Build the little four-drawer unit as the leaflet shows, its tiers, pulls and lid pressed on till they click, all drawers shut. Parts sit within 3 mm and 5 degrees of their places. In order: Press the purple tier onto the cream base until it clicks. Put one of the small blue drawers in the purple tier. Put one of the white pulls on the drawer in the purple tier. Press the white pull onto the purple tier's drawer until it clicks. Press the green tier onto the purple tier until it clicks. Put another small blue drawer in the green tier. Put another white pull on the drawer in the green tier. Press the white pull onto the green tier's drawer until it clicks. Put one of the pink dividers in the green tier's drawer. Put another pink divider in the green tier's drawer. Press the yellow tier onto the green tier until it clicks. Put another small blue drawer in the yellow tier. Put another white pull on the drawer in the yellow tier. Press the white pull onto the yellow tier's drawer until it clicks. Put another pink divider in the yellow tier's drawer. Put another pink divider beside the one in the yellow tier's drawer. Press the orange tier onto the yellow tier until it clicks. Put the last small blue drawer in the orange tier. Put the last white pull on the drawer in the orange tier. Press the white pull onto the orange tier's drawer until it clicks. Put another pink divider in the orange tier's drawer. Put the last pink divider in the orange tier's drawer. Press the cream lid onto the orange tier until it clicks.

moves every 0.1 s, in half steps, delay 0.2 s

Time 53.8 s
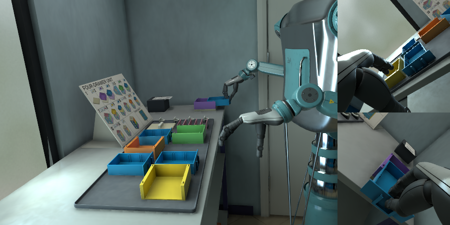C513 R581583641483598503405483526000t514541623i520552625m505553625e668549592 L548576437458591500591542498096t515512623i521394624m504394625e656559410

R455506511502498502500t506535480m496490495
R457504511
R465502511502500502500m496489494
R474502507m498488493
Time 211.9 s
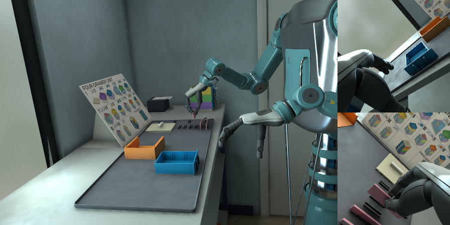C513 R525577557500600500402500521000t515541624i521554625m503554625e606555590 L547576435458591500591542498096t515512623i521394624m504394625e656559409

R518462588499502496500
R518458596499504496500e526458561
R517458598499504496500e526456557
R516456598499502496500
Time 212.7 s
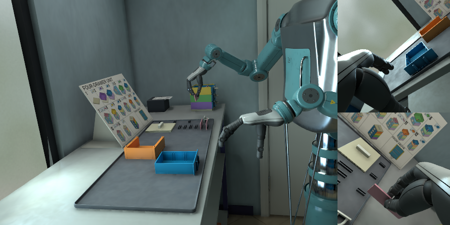C513 R531562592505600498403506524000t515541624i521554625m503554625e615541610 L547576435458591500591542498096t515512623i521394624m504394625e656559409

R516460598499502496500
R517466600499504494500
R516474604499504494500t501514495m501495498
R514488605499504496500
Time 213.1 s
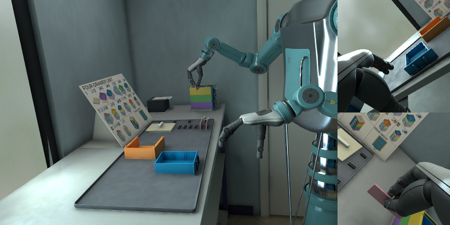C513 R535552613509600497404509526000t515541624i521554625m503554625e619533618 L547576435458591501591542498096t515512623i521394624m504394625e656559409

R514502605501504496500
R515516601501504496500
R512524597501502496500
R508528577499502496500
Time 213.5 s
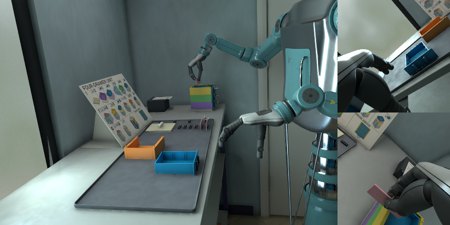C513 R538549635512599495405513528000t515541624i521554625m504554625e621526622 L547576435458591500591542498096t515512623i521394624m504394625e656559409

R506524557
R504516529
hold
hold
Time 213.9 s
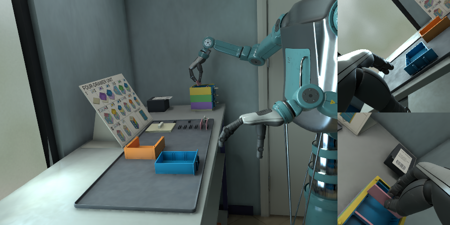C513 R540554652515599494406516530000t515541624i521554625m504554625e619523623 L547576435458591500591542498096t515512623i521394624m504394625e656559409

hold
R496504499502500498500
R496508499
R498510500
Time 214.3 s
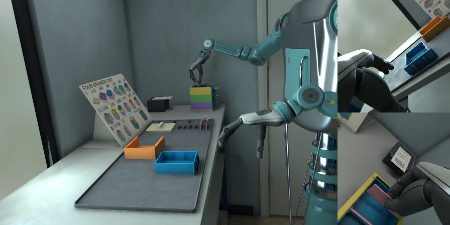C513 R540555653515599494406516530000t515541624i521554625m504554625e619524623 L547576435458591500591542498096t515512623i521394624m504394625e656559409

R500512500
R500512500
R500510500
R496506501
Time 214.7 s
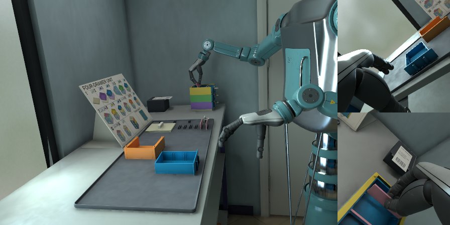C513 R540557653515599495406516530000t515541624i521554625m504554625e619524622 L547576435458591500591542498096t515512623i521394624m504394625e656559409

R493504503502500502500
R498502500505500513500
R507504495509500524500
R514506493511500533500
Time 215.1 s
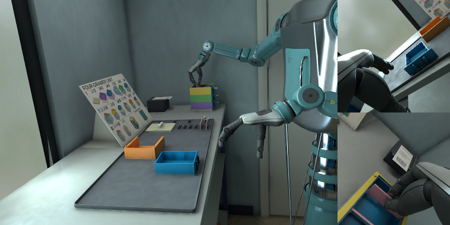C513 R539559653515599496406515530000t515541624i521553625m504554625e619525622 L547576435458591500591542498096t515512623i521394624m504394625e656559409

R515506495511500533500
R511508496507500522500
R506508499504500509500
hold
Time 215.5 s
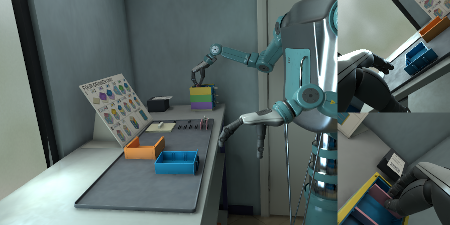C513 R541560653494600503405493530000t515541624i521554625m504554625e630534618 L548576435458591500591542498096t515512623i521394624m504394625e656559409

R500502500
R500500500500500500500
R500500500
R500502500
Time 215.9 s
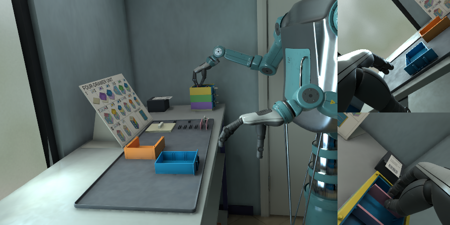C513 R541561653489599505405488530000t515541624i521554625m504554625e632537616 L547576435458591500591542498096t515512623i521394624m504394625e656559409

R500512500
R500520500
R500518500
R500512500t501511496i500493497m500496498
R500506500t500504499i500498499m500499499
